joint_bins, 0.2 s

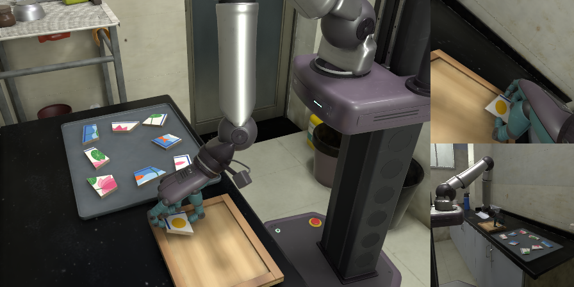R joints -12 56 16 117 32 -42 -23, 503 182 21, 13 1 -99, 99 9 13, 31, tips 16 16 110, 16 78 110, 6 45 63, -10 42 56, -22 42 51. Torso joints 681. Base. Camera 577 775 623, -22 -80 -56, -96 27 -1

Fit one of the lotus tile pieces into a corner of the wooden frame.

129 130 128 127 125 128 129 41 129 127 127 127 129 128 128 128 128 128 128 128 128 128 128 128 128 128 128
